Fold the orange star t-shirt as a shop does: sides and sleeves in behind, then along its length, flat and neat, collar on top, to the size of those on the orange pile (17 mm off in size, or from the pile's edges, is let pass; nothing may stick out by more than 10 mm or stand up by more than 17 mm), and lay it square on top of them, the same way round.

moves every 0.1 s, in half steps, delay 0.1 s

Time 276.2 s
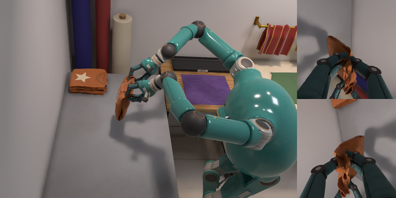C541 R501758580428568486569572494003t500485647i512505648m488506648e587721649 L499759548432568527431428506002t500513647i512495647m488494648e556713459

B565492461
B562493463
B558494466
B553494469
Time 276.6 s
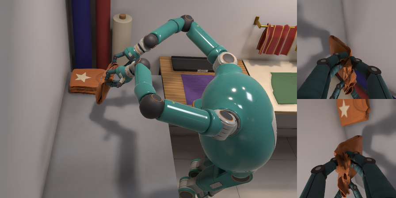C541 R480758605427568494568572486003t500485647i512505648m488506648e573721664 L473759575436568535432428514001t500513647i512495647m488494648e519713479

B546495472
B537496477
B528497483
L505496497 B519498489
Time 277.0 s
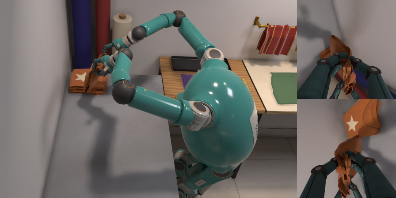C541 R466759626427568501567571480003t500485647i512505648m488506648e564721675 L457760595439568540433428520001t500513647i512495647m488494648e495713496

B509499495
hold
hold
hold
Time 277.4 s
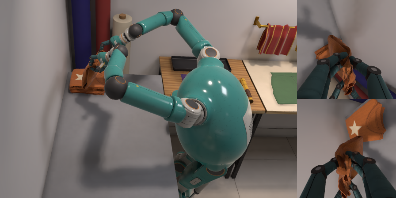C541 R463758630427568502566572478003t500485647i512505648m488506648e562721678 L453759601440568542434428521001t500513647i512495647m488494648e489713501

hold
hold
hold
hold
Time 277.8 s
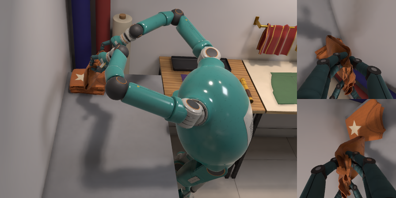C541 R463758630427568502566572478003t500485647i512505648m488506648e562721678 L454759600440568542434428521001t500513647i512495647m488494648e489713500

hold
hold
hold
hold
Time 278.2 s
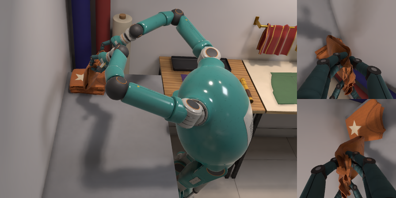C541 R463758630427568502566572478003t500485647i512505648m488506648e562721678 L454759600440568542434428521001t500513647i512495647m488494648e489713501

hold
hold
hold
hold
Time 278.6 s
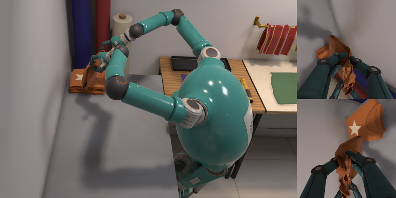C541 R463758630427568502566572478003t500485647i512505648m488506648e562721678 L454759600440568542434428521001t500513647i512495647m488494648e489713501

hold
hold
hold
R499500502 L499500502
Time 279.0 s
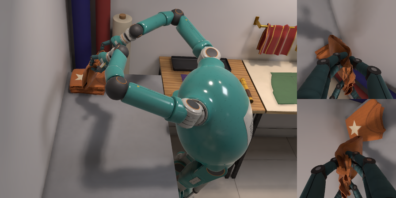C541 R463758630427568502566572478003t500485647i512505648m488506648e562721678 L454759600440568542434428521001t500513647i512495647m488494648e489713501

R498500508502498507500 L501500509502498507500
R495500515504494516500 L502500515504494516500
R494502519505492518500 L502502520505492518500
R494500519505492518500 L500500519505494518500
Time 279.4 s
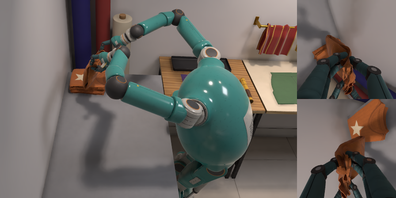C541 R463758632423564502563576481003t500485647i512505647m488506648e564722680 L454759602435564541438424519001t500513647i512495647m488494648e489713503

R494500519503494518500 L501502517505494518500
R494500519502494520500 L500500519505492518500
R494502519504494520500 L500500519505492518500
R494502521505492518500 L500500519505494518500
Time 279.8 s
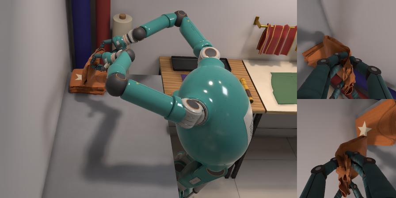C541 R461758636415553499552584486003t500485647i512505647m488506647e568725683 L454759606425553540448416513001t500513647i512495647m488495648e489715509

R494502519505492518500 L499502518505494518500
R494500521503494518500 L498502520503492518500e505502539
R488502526502492515500 L497502524502492513500
R484502533501490511500 L496502532503490511500
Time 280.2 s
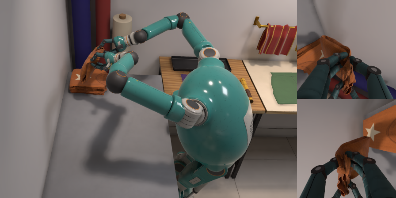C541 R459758640409541496541591492003t500485647i512504647m488505647e573730687 L453759610417541537459409508001t500513647i512495647m488495648e489717517

R483504536501490509500 L494504534501488511500
R483506536501490509500 L494504534501490509500
R483504535501490511500 L492504533501490509500
R483504535501490511500 L492504533501490509500
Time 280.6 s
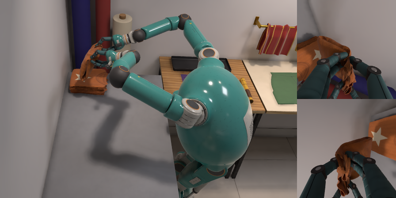C541 R455759648407534490535594496003t500485647i512504647m488505647e576732688 L452760617411534531465406504001t500513647i512495647m488495648e491719528

R483504536501490509500 L494504534501490509500
R481504534501490509500 L494504534500490508500
R482506530501492504500 L493504531499492504500
R484510526501494498500 L490506526500494500500
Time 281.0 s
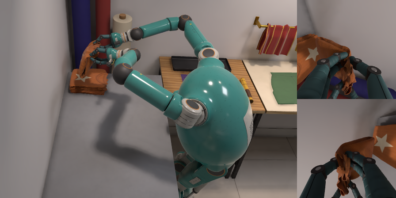C541 R451759655405527482528596499003t500485647i512504647m488505647e577734689 L450760624407528524471404501001t500513647i512495647m488495648e494723539

R483506522499494496500 L490508524501494498500
R483508522499494496500 L491508522501494498500
R484508524501494498500 L490508524501494498500
R487508523501494498500 L490506524501494498500
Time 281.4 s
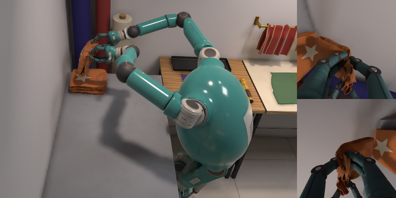C541 R448761661407529478530596500003t500485647i512504647m488505647e573727686 L448762630406529519471404500001t500513647i512495647m488495648e497726546

R493504515 L495504515501498498500
R498500506501500498500
R500500500 L501500498500500500500
hold
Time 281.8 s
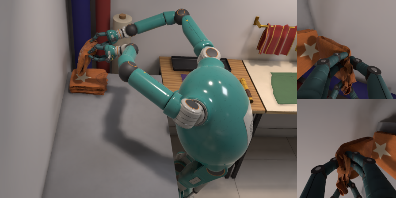C541 R446762664408530475531595501003t500485647i512504647m488505647e570722683 L447763633406530517469405499001t500513647i512495647m488495648e499728550

hold
hold
L500498500
L502498501
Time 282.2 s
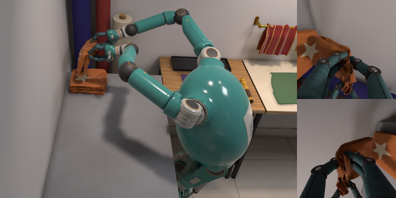C541 R446762664408530476531595501003t500485647i512504647m488505647e570722683 L447763633406530517469405499001t500513647i512495647m488495648e500728550

hold
hold
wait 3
R490506499500498500500 L490506499501500498500
R477512499501498498500 L478512497
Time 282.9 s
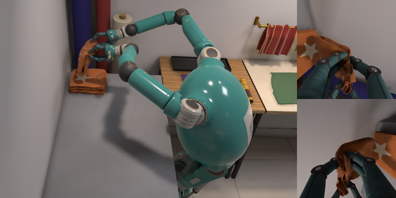C541 R446762664408530476531595501003t500485647i512504647m488505647e570722683 L447763633406530517469405499001t500513647i512495647m488495648e500728550

R472514496 L472514496
R474514496501500498500 L474514496501500498500
R475516499499500498500 L474514496
R473514498499500498500 L475514499499500498500
